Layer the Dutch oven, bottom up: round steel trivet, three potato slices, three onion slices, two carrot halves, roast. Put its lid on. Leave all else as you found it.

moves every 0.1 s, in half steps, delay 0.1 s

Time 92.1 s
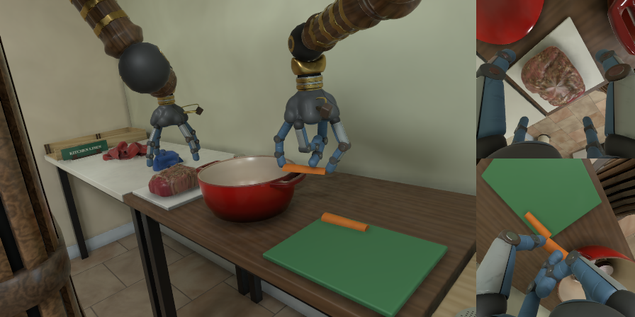C516 R538562442500600500424500566110t500460677i475500614m501590679r506500665e553468342 L437569540500600500576500435195t500610679i610500679m500390679r390500679e449495436

R414494562502492501500e487516576
R415500563500492500500e484516581
R415508563500492500500e477520582
R416518562502492501500e470520578
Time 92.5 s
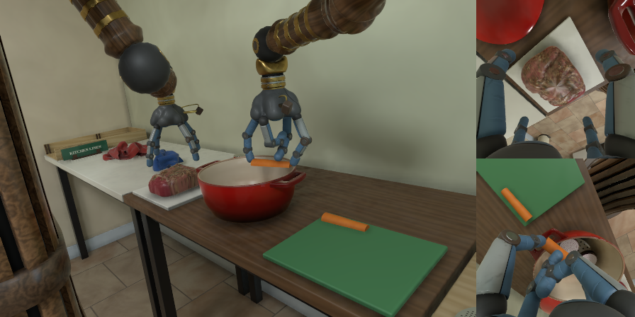C516 R519561456500600500421500561110t500460677i475500614m501590679r506500665e549472359 L437569540500600500576500435195t500610679i610500679m500390679r390500679e449496436

R421534558503492499500
R432550550503494499500
R447570538502494501500
R460584527502492501500
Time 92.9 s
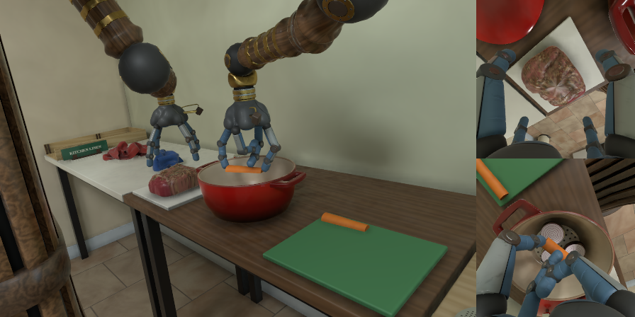C516 R502568469500600500417500556110t500460677i475500614m501590679r506500665e541477376 L437569540500600500576500435195t500610679i610500679m500390679r390500679e449496436

R477580514
R492566505
R500544500
R501526498503500499500
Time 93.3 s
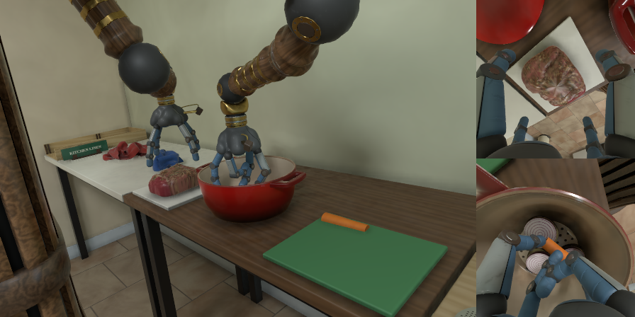C516 R496586474499600499415500553110t500460677i475500614m501590679r506500665e532482382 L437569540500600500576500435195t500610679i610500679m500390679r390500679e449496436

R501510498
hold
R499498497
hold
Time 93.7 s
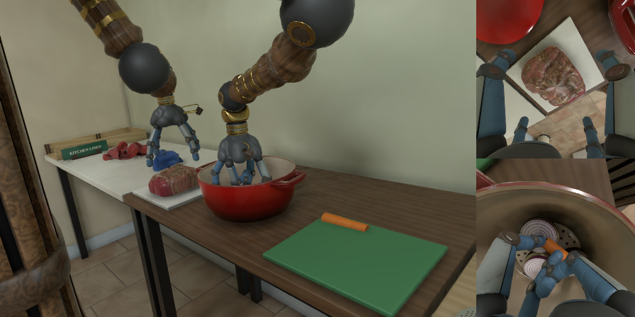C516 R496589474500600500415500553110t500460677i475500614m501590679r506500665e531484382 L437569540500600500576500435195t500610679i610500679m500390679r390500679e449496436

hold
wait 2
R502498497
hold
hold
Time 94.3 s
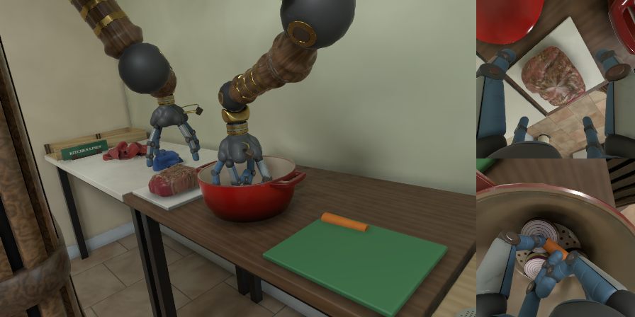C516 R496589474500600500415500553110t500460677i475500614m501590679r506500665e531484382 L437569540500600500576500435195t500610679i610500679m500390679r390500679e449496436

hold
Rt500489500m498492500
Rt500490500m497490501
Rt500491499m496488501
Rt500490499m497490501
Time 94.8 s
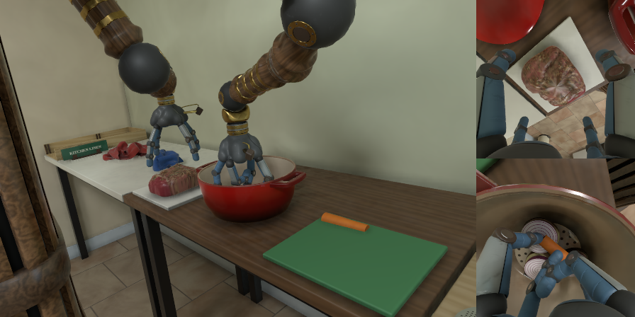C516 R496589474500600500415500553113t500451677i475500614m499583679r506500665e531484382 L437569540500600500576500435195t500610679i610500679m500390679r390500679e449496436

Rt500492500m500496500
Rt500491501m503503499
Rt500499501m503507499
Rt500500501
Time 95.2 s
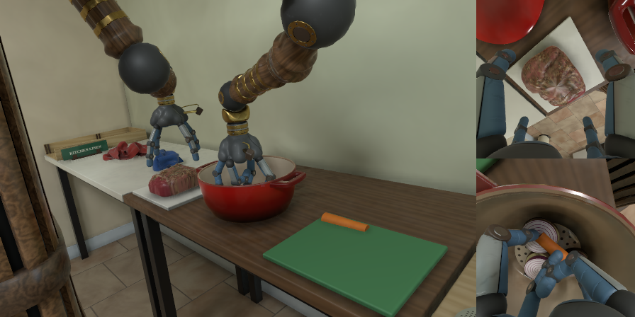C516 R496589474500600500415500553119t500441677i475500614m499579679r506500665e531484382 L437569540500600500576500435195t500610679i610500679m500390679r390500679e449496436

Rt500501501
Rt500499501m500502500
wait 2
R499480497t500499500e512490503
R500458496
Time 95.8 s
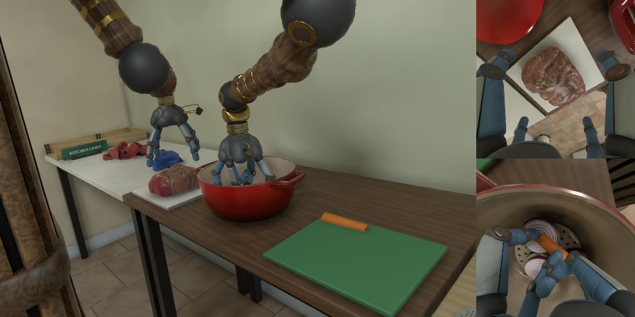C516 R496589474500600500415500553124t500441679i475500614m500584679r506500665e531484382 L437569540500600500576500435195t500610679i610500679m500390679r390500679e449496436

R510436492500502500500
R518420485500504500500
R536416475500504500500
R549424464499506502500
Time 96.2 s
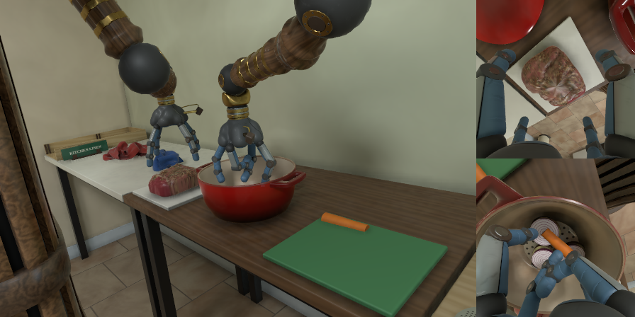C516 R499576472500600501416500555125t500440679i475500614m500584679r507500665e537480378 L437569540500600500576500435195t500610679i610500679m500390679r390500679e449496436

R566442456497508501500e544470450
R576460450498508499500e541470443
R581476446500506500500
R583488443497506501500
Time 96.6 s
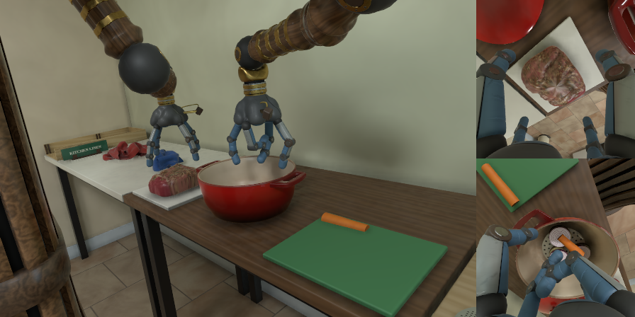C516 R513563463500600501419500559125t500440679i475500614m500584679r506500665e547474366 L437569540500600500576500435195t500610679i610500679m500390679r390500679e449496436

R585496444497508501500
R584498445500508500500
R584500445498506499500
R582504444498506499500
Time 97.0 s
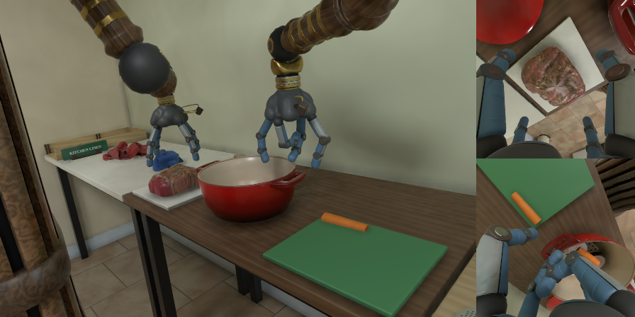C516 R532561451500600501422499563125t500440679i475500614m500584679r506500665e552470350 L437569540500600500576500435195t500610679i610500679m500390679r390500679e449496436

R581514446500508500500e512480453
R580528448500508500500
R570546453498506499500
R559562461498506499500
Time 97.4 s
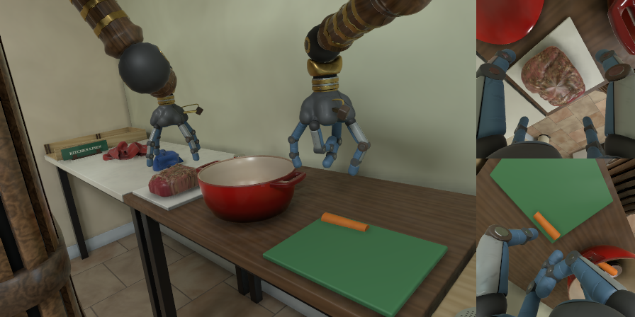C516 R551565439499600501426499567125t500440679i475500614m500584679r506500665e554466338 L437569540500600500576500435195t500610679i610500679m500390679r390500679e449495436

R539574474501506498500
R524576484501506498500
R509562493
R499542497499504497500
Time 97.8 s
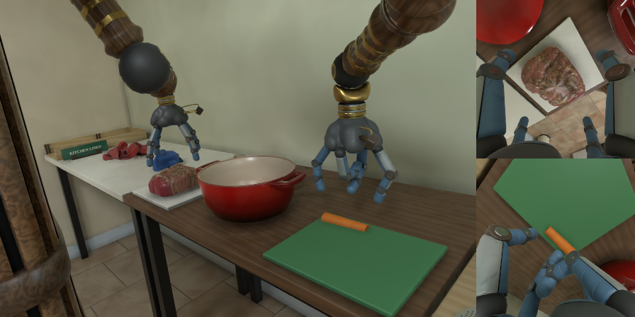C516 R561581433499600501429499571125t500440679i475500614m500584679r506500665e550470337 L437569540500600500576500435195t500610679i610500679m500390679r390500679e449495436

R496520500
R497504501
hold
hold
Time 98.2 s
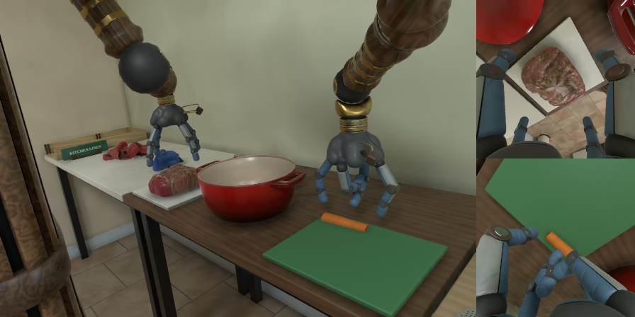C516 R562587432500600500430500572125t500440679i475500614m500584679r506500665e548473338 L437569540500600500576500435195t500610679i610500679m500390679r390500679e449495436

hold
hold
R495498501
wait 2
R497498501
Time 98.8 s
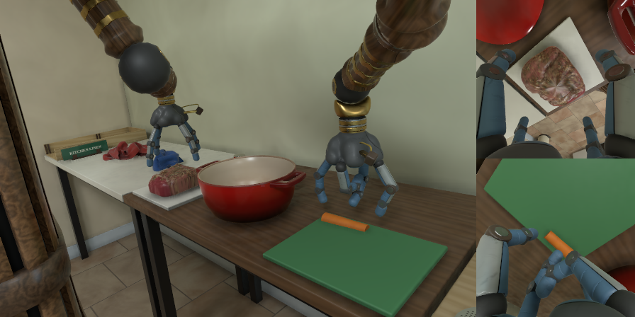C516 R561587433500600500430500572125t500440679i475500614m500584679r506500665e548473338 L437569540500600500576500435195t500610679i610500679m500390679r390500679e449495436

hold
R497500501
R493512503
R489524507
R489532507500498500500
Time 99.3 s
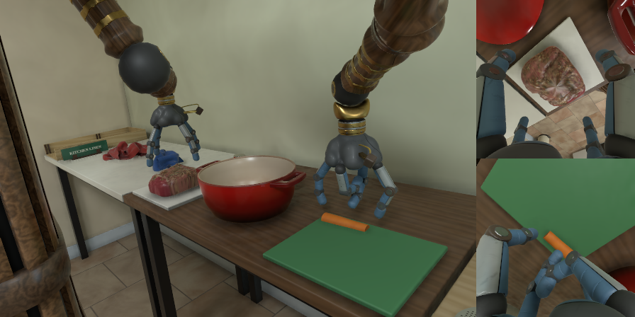C516 R561589433500600500430500572125t500440679i475500614m500584679r506500665e548474339 L437569540500600500576500435195t500610679i610500679m500390679r390500679e449495436

R495532504
R496526502500500500500
R496520500
R498510499
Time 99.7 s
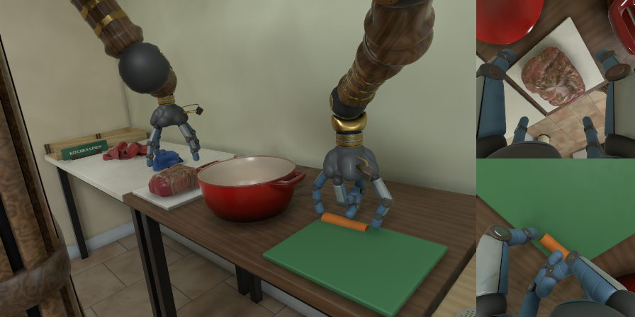C516 R559596434500600500430500571125t500440679i475500614m500584679r506500665e545477343 L437569540500600500576500435195t500610679i610500679m500390679r390500679e449495436

hold
hold
hold
R498498499
hold
R498498499
hold
R498498499
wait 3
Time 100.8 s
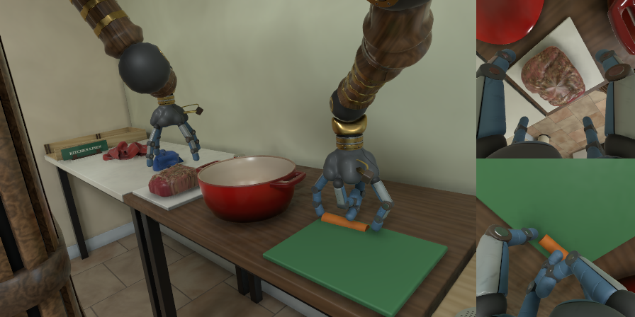C516 R560597434500600500430500571125t500440679i475500614m500585679r506500665e545477343 L437569540500600500576500435195t500610679i610500679m500390679r390500679e449495436

Rt500511501
hold
Rt500511500
Rt500510499
hold
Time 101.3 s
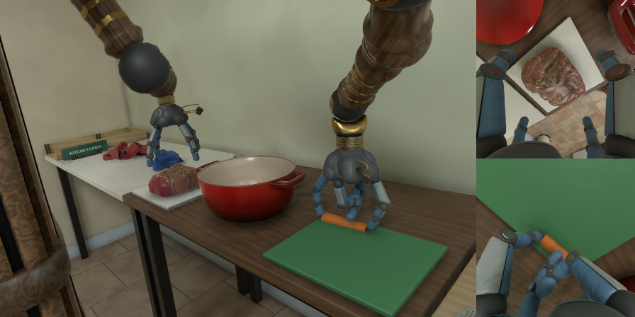C516 R560597434500600500430500571114t500451679i475500614m500585679r506500665e545477343 L437569540500600500576500435195t500610679i610500679m500390679r390500679e449495436

Rt500509499
Rt500511498m500497500
Rt500513498m500495501
Rt500512497m500491501
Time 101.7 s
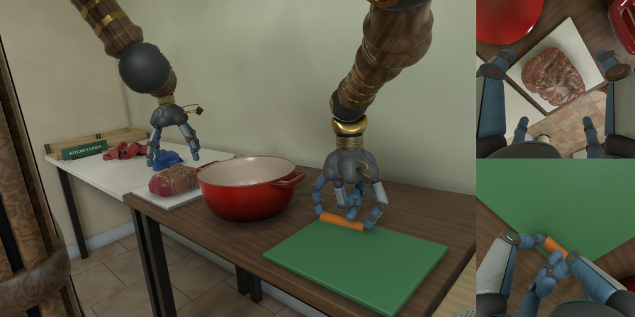C516 R560597434500600500430500571111t500459679i475500614m500589678r506500665e545477343 L437569540500600500576500435195t500610679i610500679m500390679r390500679e449495436

Rm500488501
Rt500506496
hold
R498496499
R498486499
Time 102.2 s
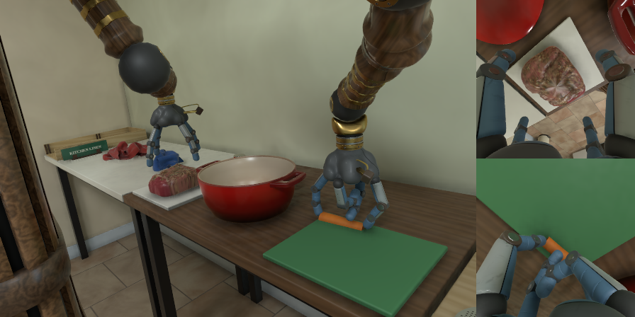C516 R560597434500600500430500571110t500460678i475500614m500590678r506500665e545477343 L437569540500600500576500435195t500610679i610500679m500390679r390500679e449495436

R498472499e514486497
R498452499500498500500
R497432501
R493414503500496500500
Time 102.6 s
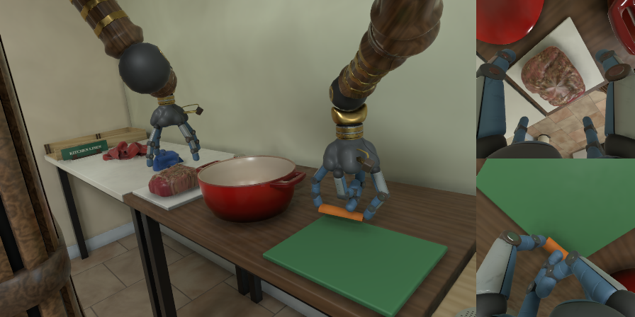C516 R560589434500600500429500571110t500460678i475500614m500590678r507500665e547474341 L437569540500600500576500435195t500610679i610500679m500390679r390500679e449496436

R489404507499494502500
R477406523499494502500
R462418540499494502500e524474526
R444442558499492502500e517486550
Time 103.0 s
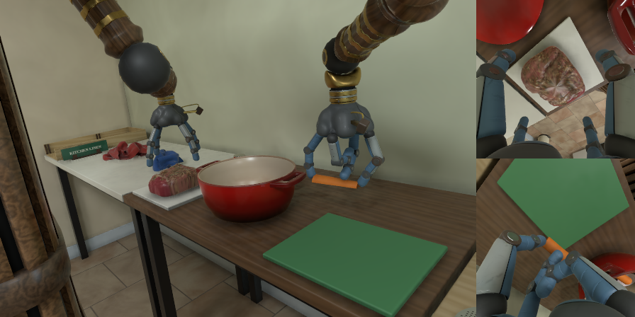C516 R556569437500600500427500568110t500460678i475500614m500590678r507500665e552468337 L437569540500600500576500435195t500610679i610500679m500390679r390500679e449496436

R435466570500492500500e506500569
R429484576500494500500e496510577
R427494575500494500500e490512583
R427498575500494500500
